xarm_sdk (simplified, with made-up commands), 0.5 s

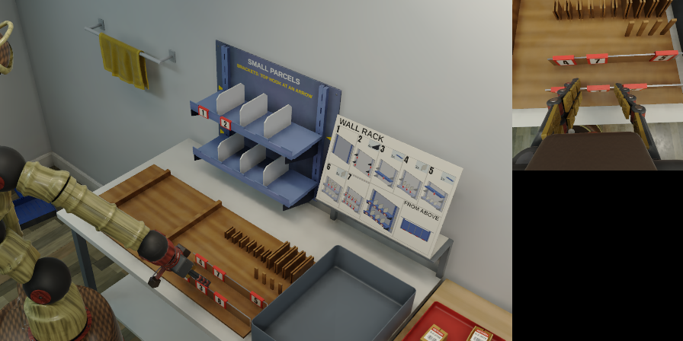R 442 -61 94, 48 23 -85, 41 -91 -1, 61. Camera 92 -1260 1425, 33 73 -60, 91 -41 1
arm.set_servo_cartesian([441.8, -61.1, 94.5, -179.4, -32.2, 24.1])
arm.set_gripper_position(395)

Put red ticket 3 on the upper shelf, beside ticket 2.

arm.set_servo_cartesian([441.1, -62.5, 85.2, -179.8, -31.9, 24.2])
